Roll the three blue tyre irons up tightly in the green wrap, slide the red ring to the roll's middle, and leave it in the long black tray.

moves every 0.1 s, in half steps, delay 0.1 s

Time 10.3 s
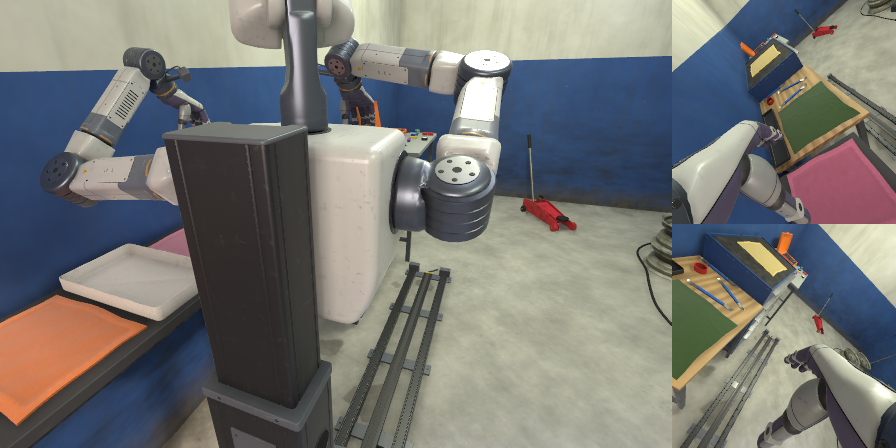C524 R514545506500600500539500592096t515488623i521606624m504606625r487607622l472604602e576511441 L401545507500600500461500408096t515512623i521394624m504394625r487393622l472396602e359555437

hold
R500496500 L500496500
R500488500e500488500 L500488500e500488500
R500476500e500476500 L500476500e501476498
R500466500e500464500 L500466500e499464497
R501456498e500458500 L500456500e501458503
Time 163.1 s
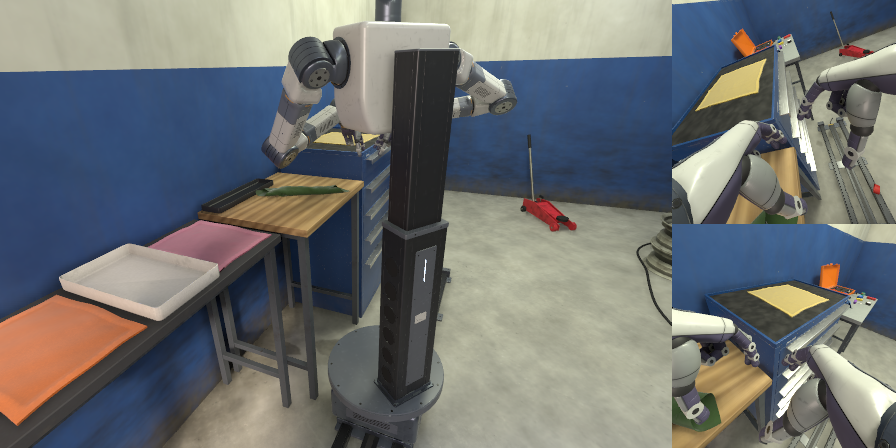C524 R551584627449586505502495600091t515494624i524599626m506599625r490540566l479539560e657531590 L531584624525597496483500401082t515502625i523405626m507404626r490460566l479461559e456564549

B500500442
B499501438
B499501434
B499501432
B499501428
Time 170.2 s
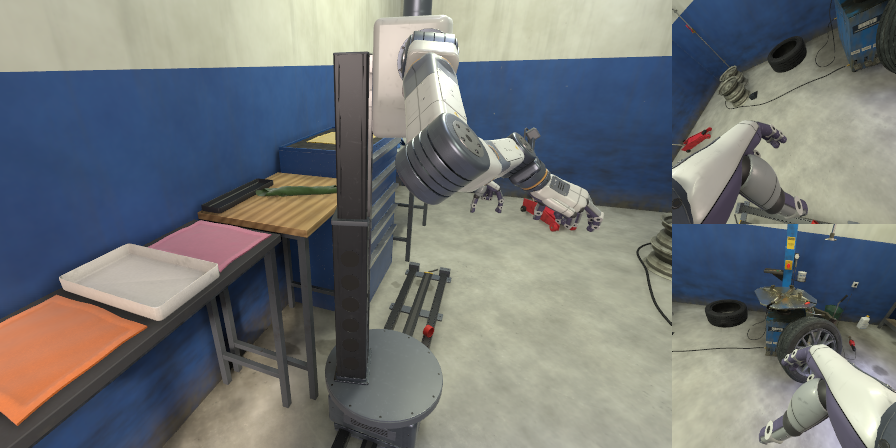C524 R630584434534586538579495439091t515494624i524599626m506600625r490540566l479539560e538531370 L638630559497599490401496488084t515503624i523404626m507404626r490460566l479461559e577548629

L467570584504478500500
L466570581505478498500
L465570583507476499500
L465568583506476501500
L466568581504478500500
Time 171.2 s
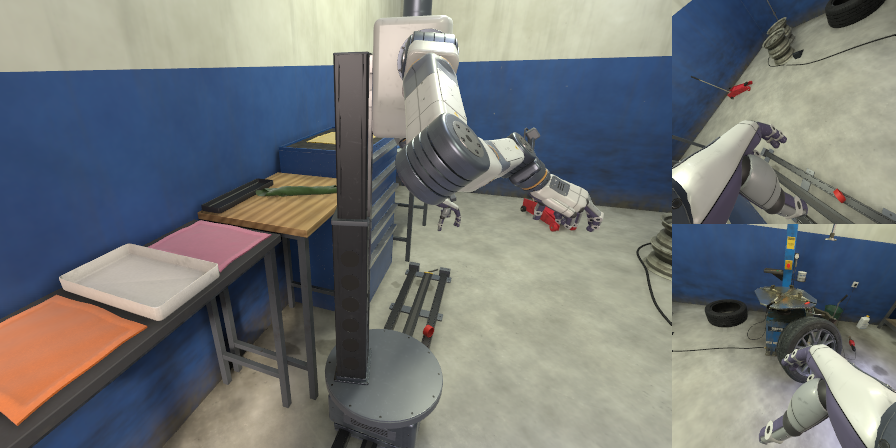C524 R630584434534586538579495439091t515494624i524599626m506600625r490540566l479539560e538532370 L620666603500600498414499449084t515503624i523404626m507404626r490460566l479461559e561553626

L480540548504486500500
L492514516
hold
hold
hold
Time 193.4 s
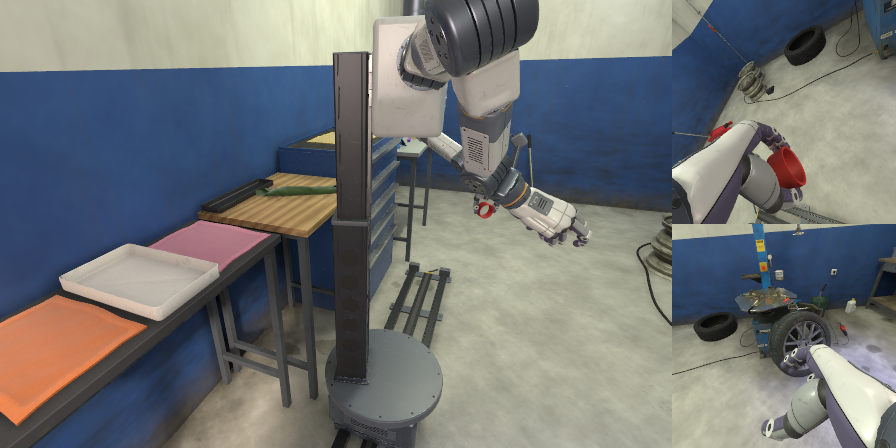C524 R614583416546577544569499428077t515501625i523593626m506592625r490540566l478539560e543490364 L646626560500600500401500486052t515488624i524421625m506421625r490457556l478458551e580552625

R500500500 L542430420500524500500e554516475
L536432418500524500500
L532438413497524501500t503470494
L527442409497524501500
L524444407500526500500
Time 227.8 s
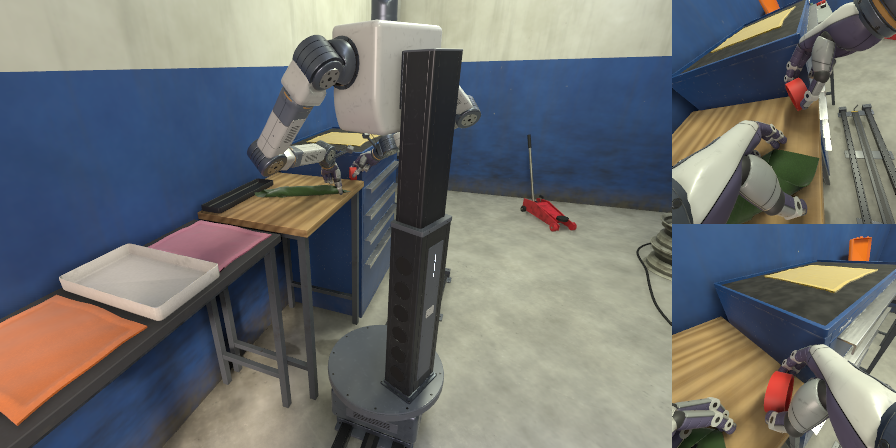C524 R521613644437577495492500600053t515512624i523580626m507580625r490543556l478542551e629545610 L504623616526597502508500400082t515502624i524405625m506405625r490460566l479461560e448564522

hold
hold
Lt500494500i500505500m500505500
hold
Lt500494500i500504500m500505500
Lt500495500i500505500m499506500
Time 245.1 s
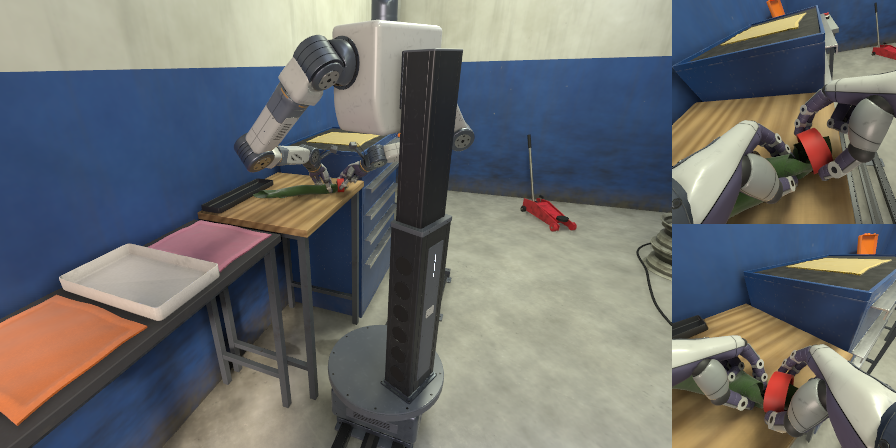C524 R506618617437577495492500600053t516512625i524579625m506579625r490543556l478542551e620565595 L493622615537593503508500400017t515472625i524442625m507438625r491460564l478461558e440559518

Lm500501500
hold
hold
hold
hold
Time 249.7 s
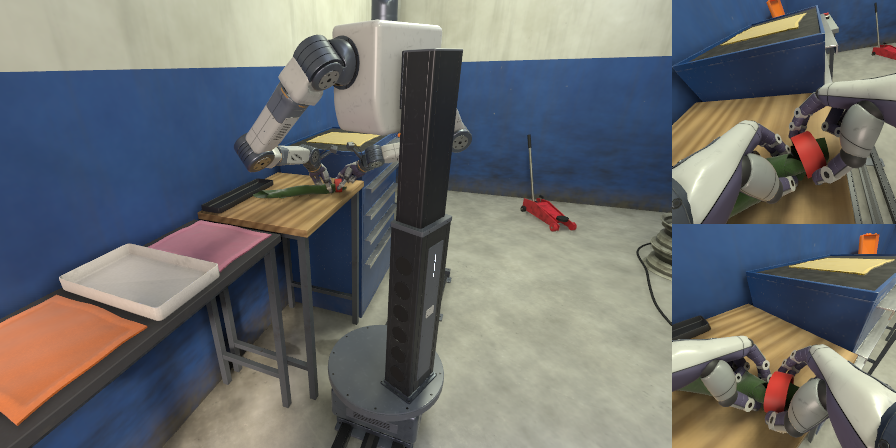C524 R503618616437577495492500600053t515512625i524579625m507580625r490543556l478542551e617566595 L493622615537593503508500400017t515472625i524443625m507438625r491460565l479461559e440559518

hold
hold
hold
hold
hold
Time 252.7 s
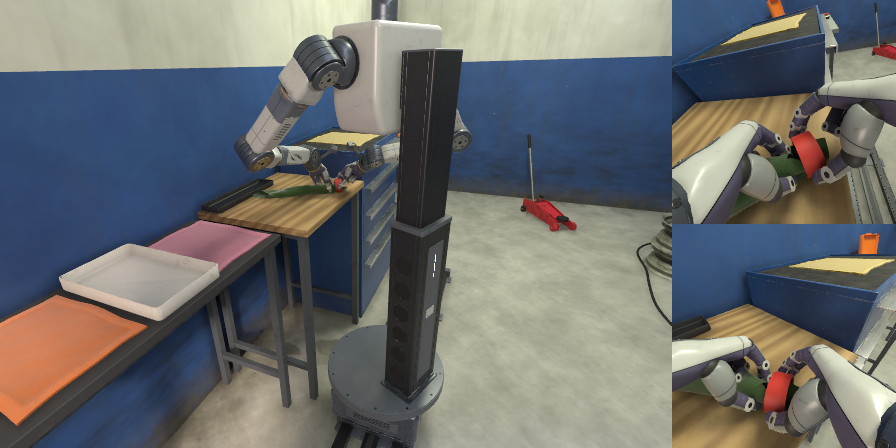C524 R503618616437577495492500600053t515512625i524579625m507580625r490543556l478542551e617566595 L493622615537593503508500400017t515472625i524443625m507438625r491460565l479461559e440559518

hold
hold
Lm499501500
hold
hold
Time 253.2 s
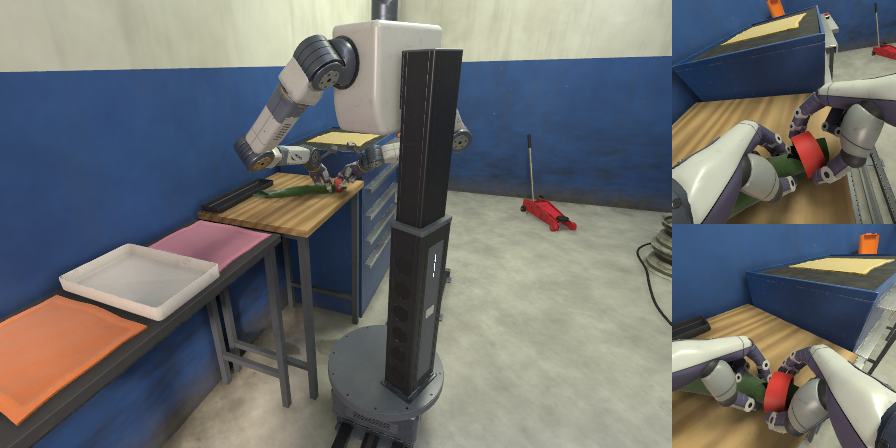C524 R503618616437577495492500600053t515512625i524579625m507580625r490543556l478542551e617566595 L493622615537593503508500400017t515472625i524443625m506438625r491460565l479461559e440559518

hold
hold
hold
hold
hold
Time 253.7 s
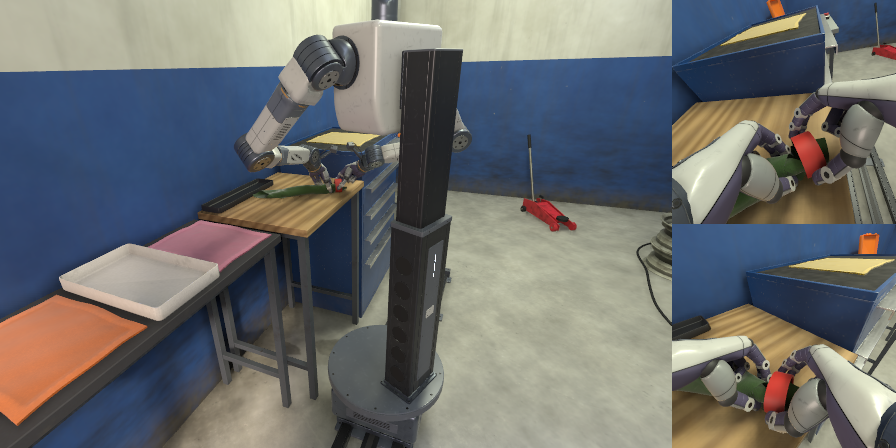C524 R503618616437577495492500600053t515512625i524579625m507580625r490543556l478542551e617566595 L493622615537593503508500400016t515472625i524443625m506438625r491460565l479461559e440559518

hold
hold
hold
hold
hold
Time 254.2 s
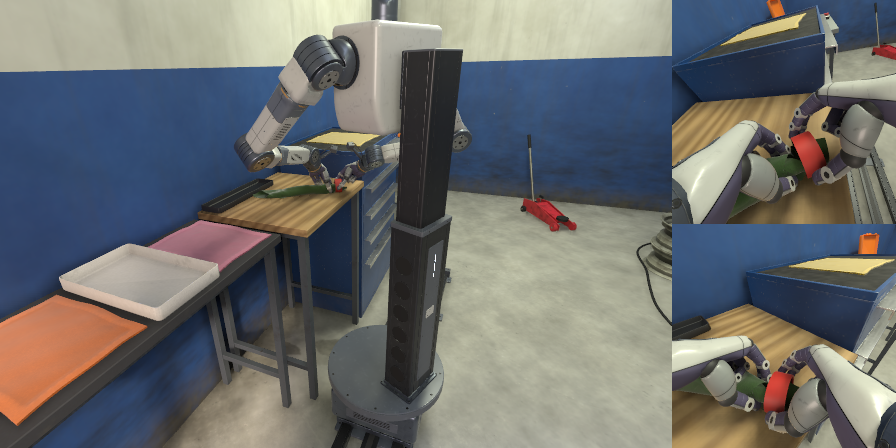C524 R503618616437577495492500600053t515512625i524579625m507580625r490543556l478542551e617566595 L493622615537593503508500400016t515472625i524443625m506438625r491460565l479461559e440559518

hold
hold
hold
hold
hold
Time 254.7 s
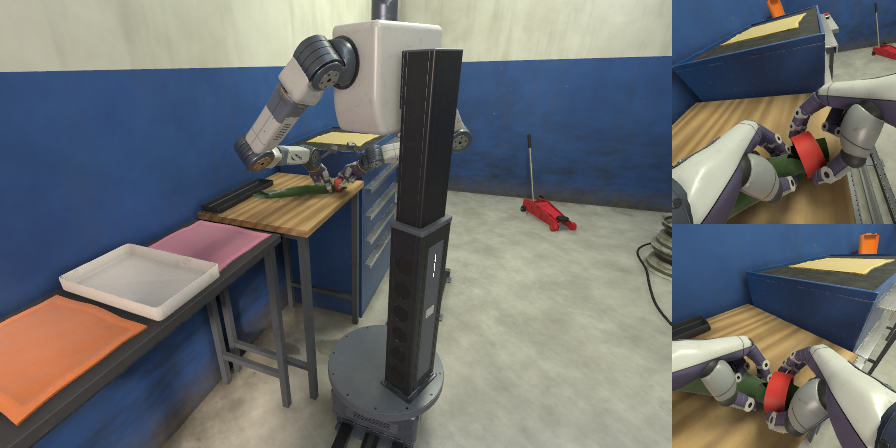C524 R503618616437577495492500600053t515512625i524579625m507580625r490543556l478542551e617566595 L493622615537593503508500400016t515472625i524443625m506438625r491460565l479461559e440559518

hold
hold
hold
hold
hold
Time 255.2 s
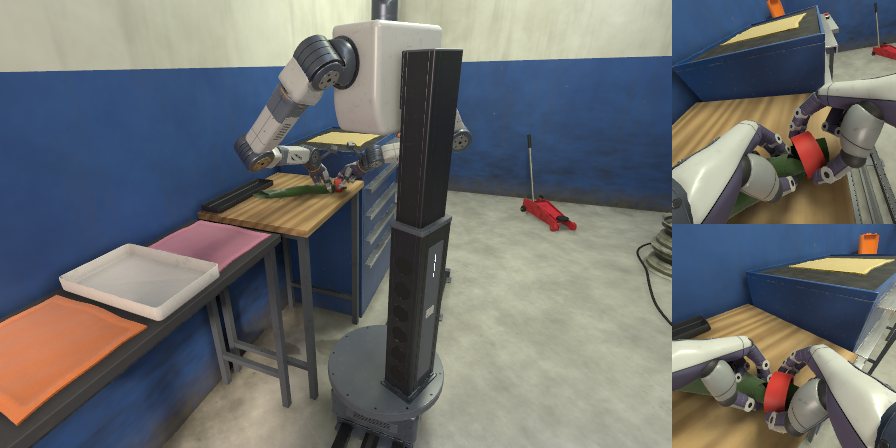C524 R503618616437577495492500600053t515512625i524579625m507580625r490543556l478542551e617566595 L493622615537593503508500400016t515472625i524443625m506438625r491460565l479461559e440559518

hold
Rt501521497
hold
hold
hold
hold
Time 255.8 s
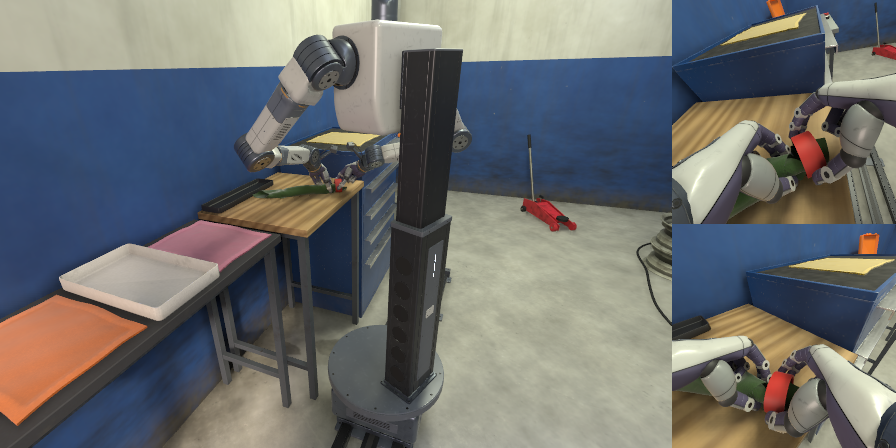C524 R503618616437577495492500600053t515512625i524579625m507580625r490543556l478542551e617566595 L493622615537593503508500400016t515472625i524443625m506438625r491460565l479461559e440559518

hold
Li500501500
hold
Lm500501500
Lt500497499
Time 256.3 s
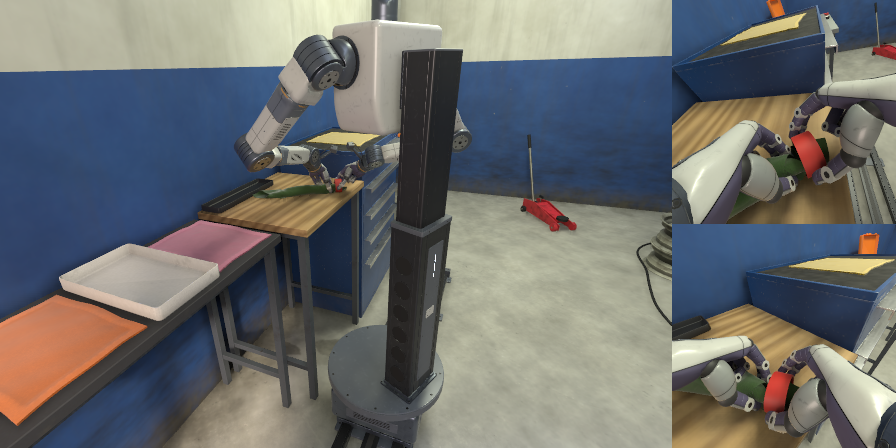C524 R503618616437577495492500600053t515512625i524579625m507580625r490543556l478542551e617566595 L493622615537593503508500400016t515472625i524443625m506438625r491460565l479461559e440559518

hold
hold
hold
hold
hold
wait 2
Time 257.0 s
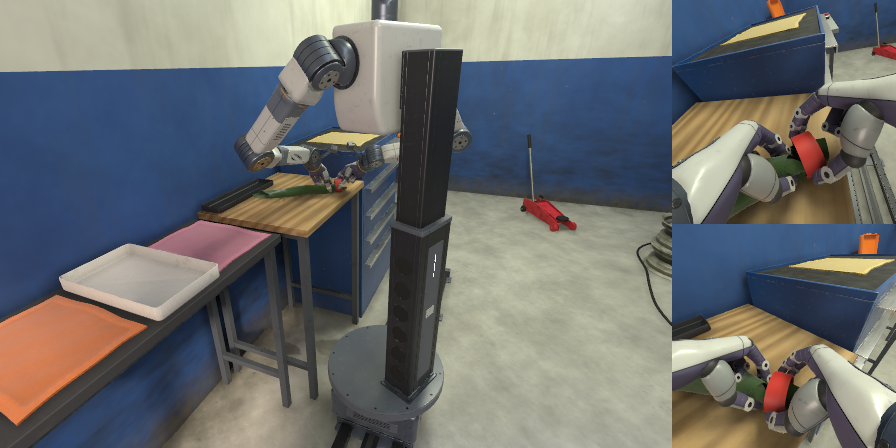C524 R503618616437577495492500600053t515512625i524579625m507580625r490543556l478542551e617566595 L493622615537593503508500400015t515471624i524443626m506439625r491460565l479461559e440559518

hold
hold
hold
hold
hold
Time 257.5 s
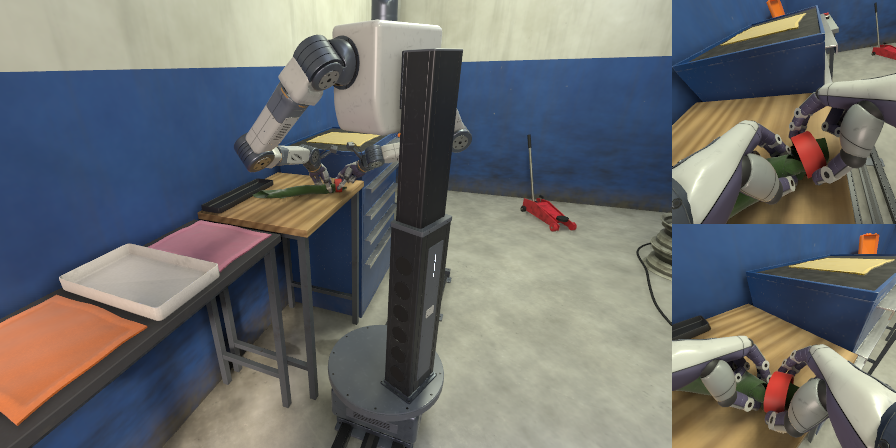C524 R503618616437577495492500600053t515512625i524579625m507580625r490543556l478542551e617566595 L493622615537593503508500400015t515471624i524443626m506439625r491460565l479461559e440559518

hold
hold
hold
hold
hold
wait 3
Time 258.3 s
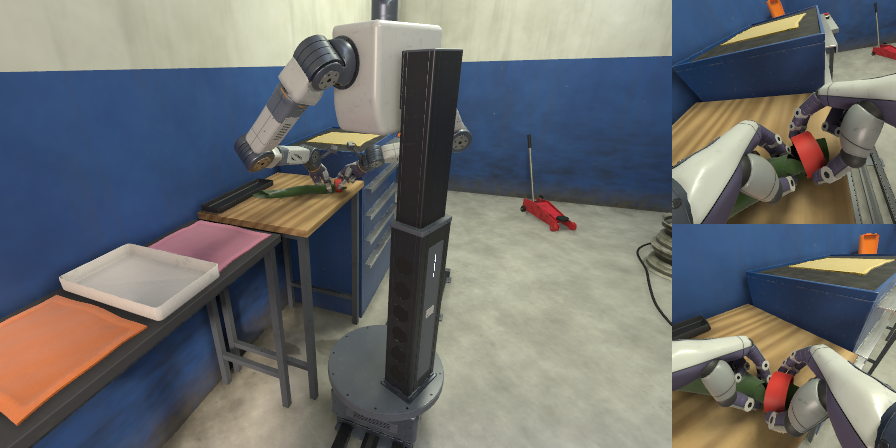C524 R503618616437577495492500600053t515512625i524579625m507580625r490543556l478542551e617566595 L493622615537593503508500400015t515471624i524443626m506439625r491460565l479461559e440559518

hold
hold
hold
hold
hold
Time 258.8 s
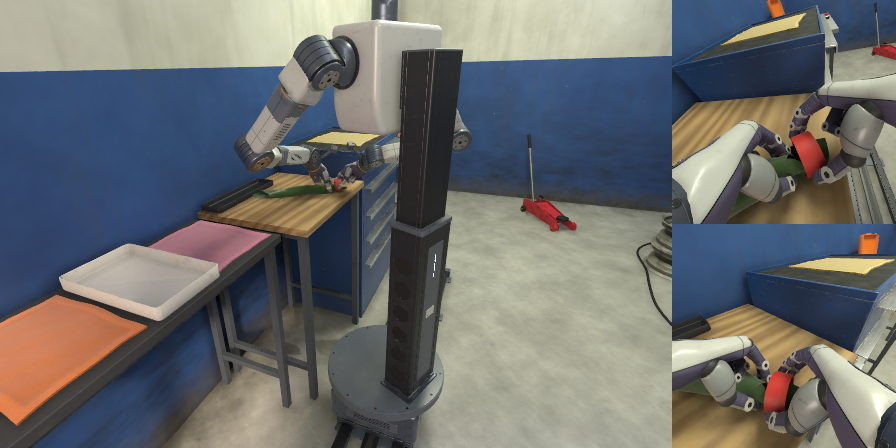C524 R503618616437577495492500600053t515512625i524579625m507580625r490543556l478542551e617566595 L493622615537593503508500400015t515471624i524443626m506439625r491460565l479461559e440559518

hold
hold
hold
hold
hold
hold
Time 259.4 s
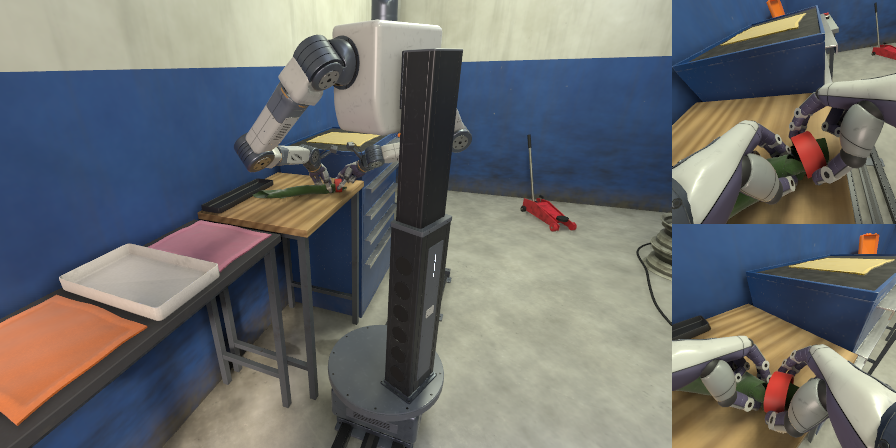C524 R503618616437577495492500600053t515512625i524579625m507580625r490543556l478542551e617566595 L493622615537593503508500400015t515471624i524443626m506439625r491460565l479461559e440559518

hold
hold
hold
hold
hold
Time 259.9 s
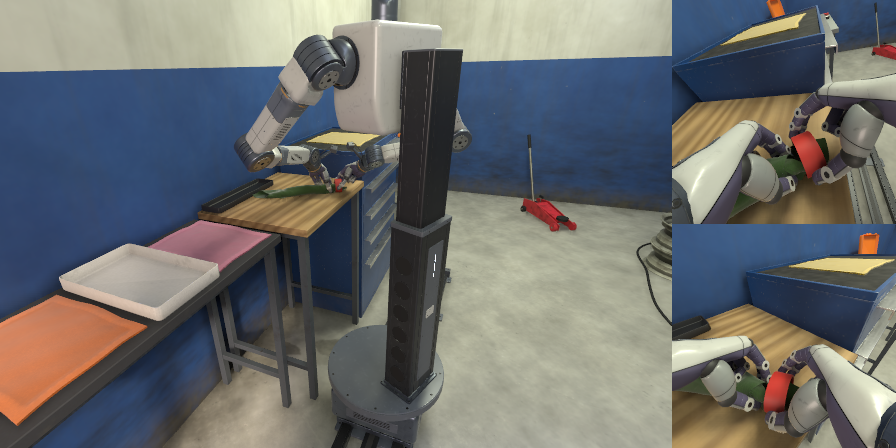C524 R503618616437577495492500600053t515512625i524579625m507580625r490543556l478542551e617566595 L493622615537593503508500400015t515471624i524443626m506439625r491460565l479461559e440559518

hold
hold
hold
hold
hold
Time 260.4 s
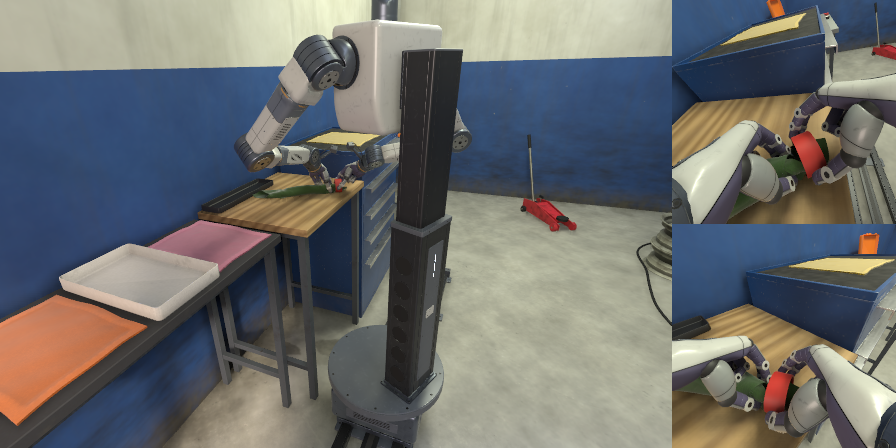C524 R503618616437577495492500600053t515512625i524579625m507580625r490543556l478542551e617566595 L493622615537593503508500400015t515471624i524443625m506439625r491460565l479461559e440559518

hold
hold
hold
hold
hold
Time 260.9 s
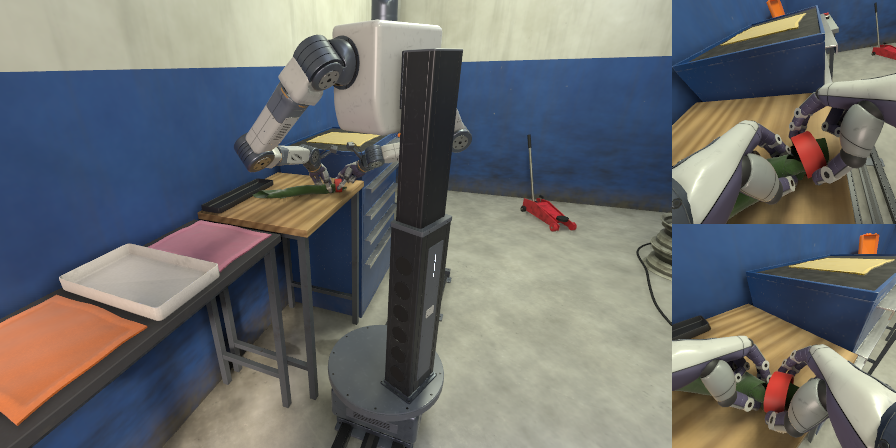C524 R503618616437577495492500600053t515512625i524579625m507580625r490543556l478542551e617566595 L493622615537593503508500400015t515471624i524443625m506439625r491460565l479461559e440559518

hold
hold
hold
hold
hold
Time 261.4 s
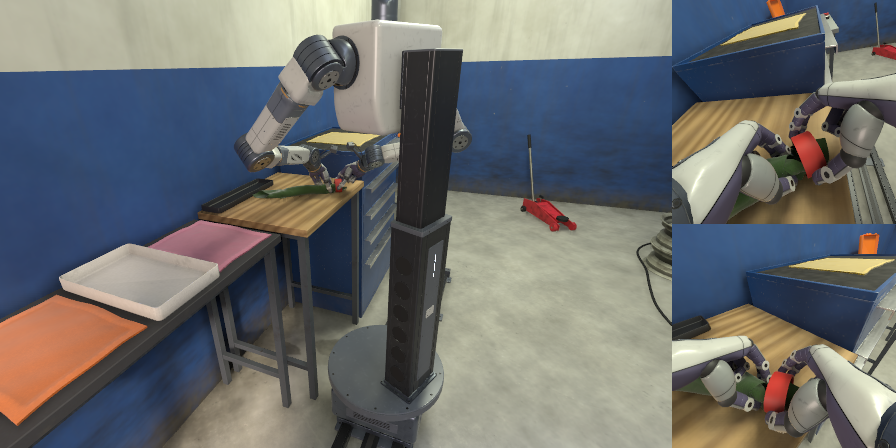C524 R503618616437577495492500600053t515512625i524579625m507580625r490543556l478542551e617566595 L493622615537593503508500400015t515471624i524443625m506439625r491460565l479461559e440559518

hold
hold
hold
hold
hold
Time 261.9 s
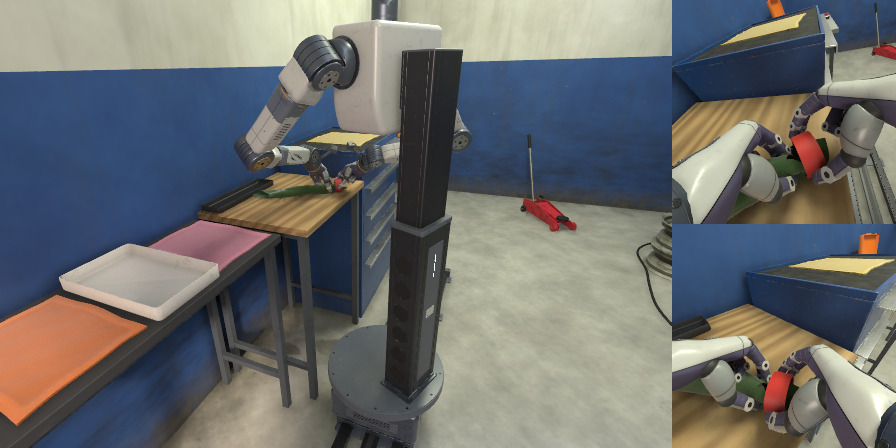C524 R503618616437577495492500600053t515512625i524579625m507580625r490543556l478542551e617566595 L493622615537593503508500400015t515471624i524443625m506439625r491460565l479461559e440559518

hold
hold
hold
hold
hold
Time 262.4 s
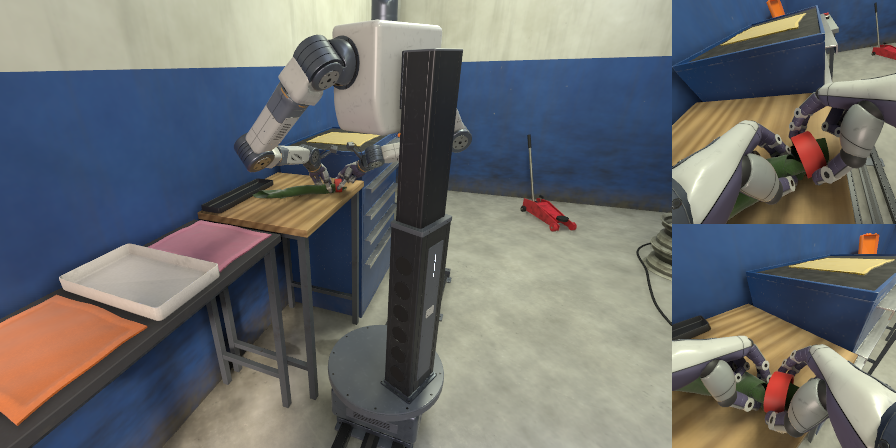C524 R503618616437577495492500600053t515512625i524579625m507580625r490543556l478542551e617566595 L493622615537593503508500400015t515471624i524443625m506439625r491460565l479461559e440559518

hold
hold
hold
hold
hold
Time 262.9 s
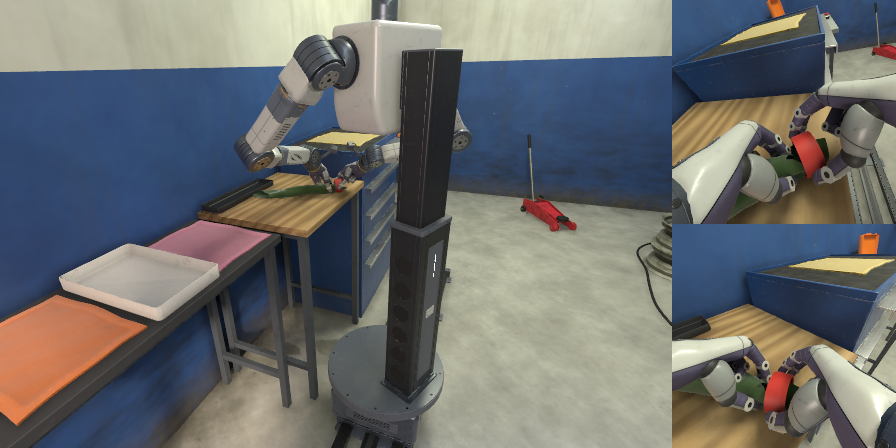C524 R503618616437577495492500600053t515512625i524579625m507580625r490543556l478542551e617566595 L493622615537593503508500400015t515471624i524443625m506439625r491460565l479461559e440559518

hold
hold
hold
hold
hold
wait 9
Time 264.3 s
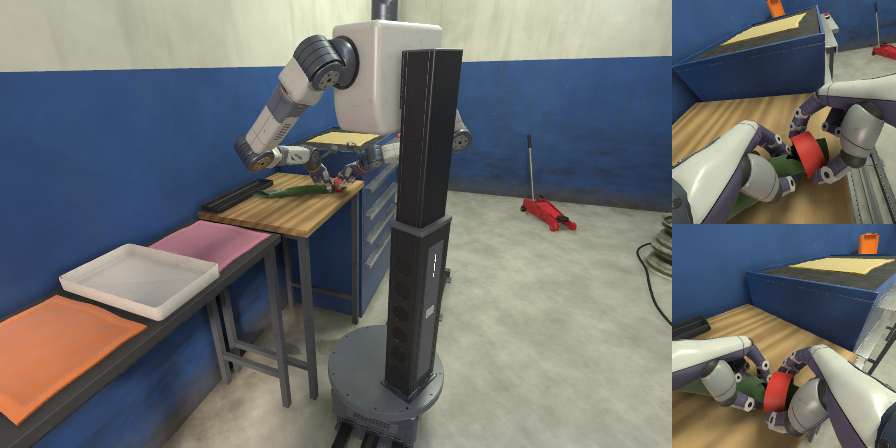C524 R503618616437577495492500600053t515512625i524579625m507580625r490543556l478542551e617566595 L493622615537593503508500400015t515471624i524443626m506439625r491460565l479461559e440559518

hold
hold
Rt501513499i500494500m499494499
Rt500502500i500499500m500499500
Rt500498500i500502500m500502500
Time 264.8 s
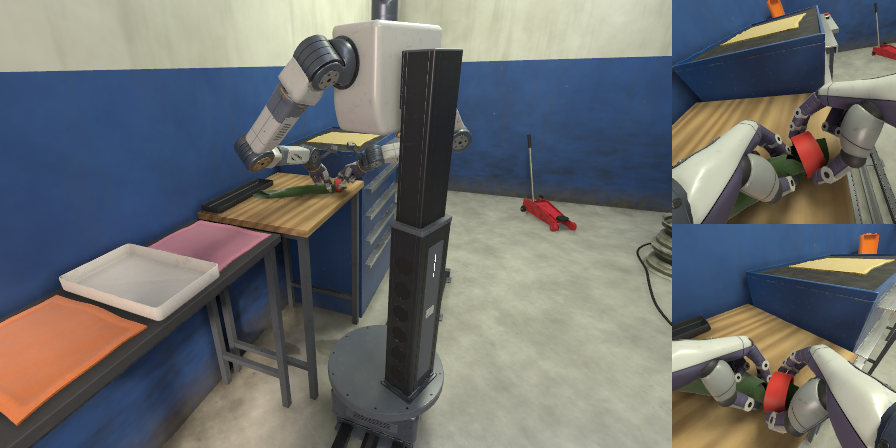C524 R503618616437577495492500600054t516511625i524580626m506580626r490543556l478542551e617566595 L493622615537593503508500400015t515471624i524443625m506439625r491460565l479461559e440559518

Rt500496500i500504500m500504500
Rt500495500i500506500m500506500r500499501l500499501
Rt499496500r500499502
Rt499499500r500498506l501498505
Rr500499504l501499504
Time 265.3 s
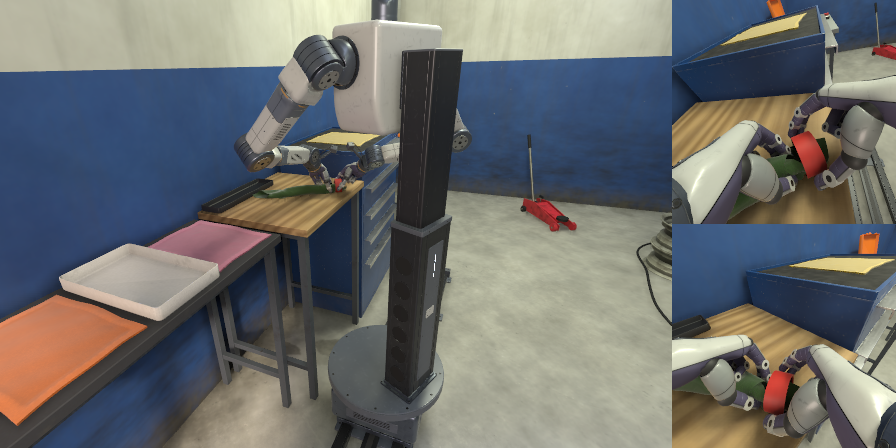C524 R503619616437577495492500600065t515506625i524586626m507586626r490542557l478541552e617566595 L493622615537593503508500400015t515471624i524443625m506438625r491460565l479461559e440559518

hold
Rr500500502l500499504
hold
Rr500500502l500500503
Rr500500502
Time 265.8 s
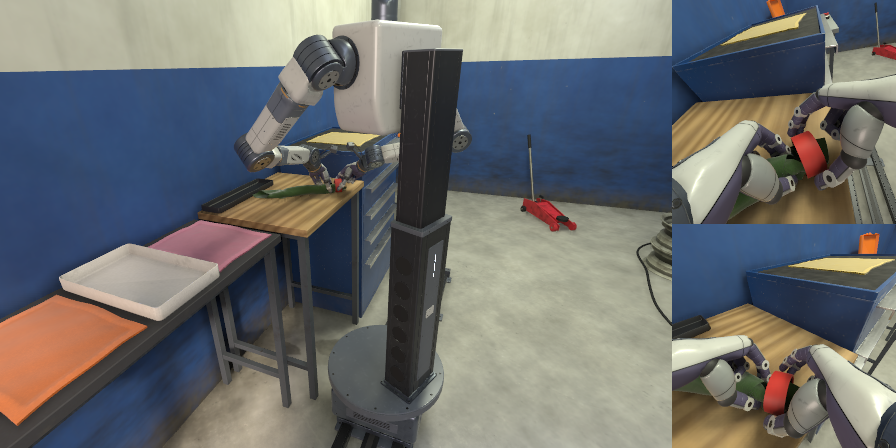C524 R503619616437577495492500600065t515507625i524587626m507587626r490541563l478539559e617566595 L493622615537593503508500400015t515471624i524443625m506438625r491460565l479461559e440559518

Rr500500502l501500501
R504498500r500500502
R517498501r500500502
R527496504
R531496504
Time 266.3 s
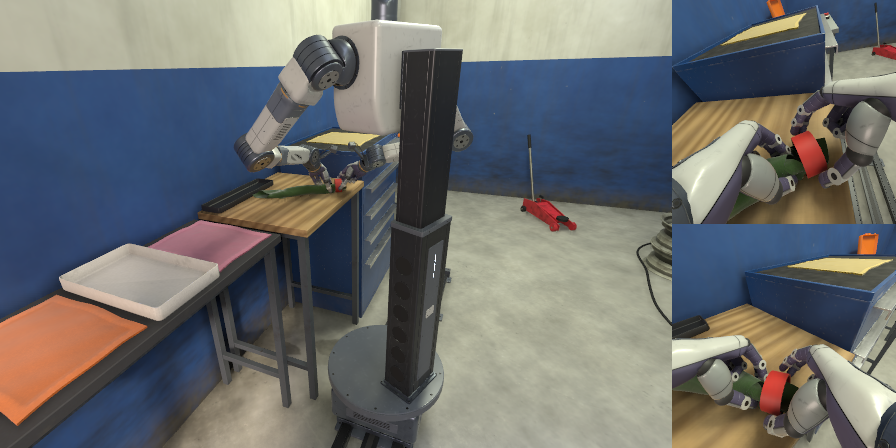C524 R506618617437577495492500600065t515507625i524587626m507587626r490541566l479539560e620564595 L493622615537593503508500400015t515471624i524443625m506438625r491460565l479461559e440559518

R530496503499500497500
R523494502500500491500
R516492503501500483500
R510490502503500475500
R504490500504500469500
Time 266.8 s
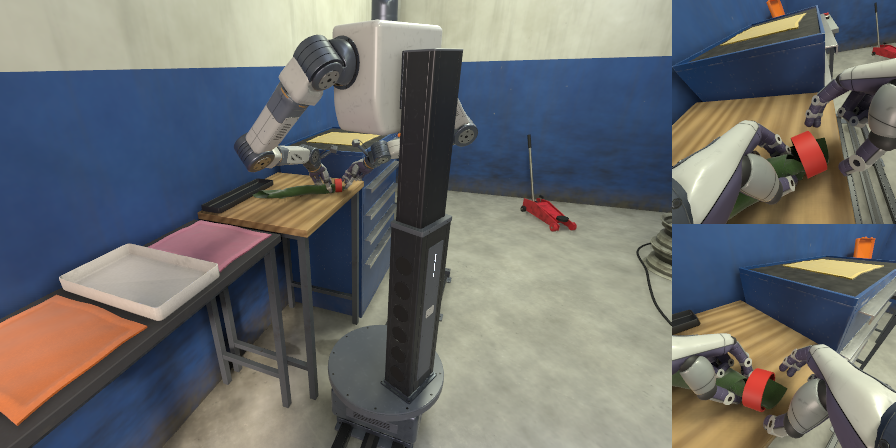C524 R513616618448585496492500600065t515507625i524587626m507587626r490541566l479539560e622561598 L493622615537593503508500400015t515471624i524443625m506439625r491460565l479461559e440559518

R501490498503500466500e465514523
R500492500500500471500
R500496500501500485500
hold
hold
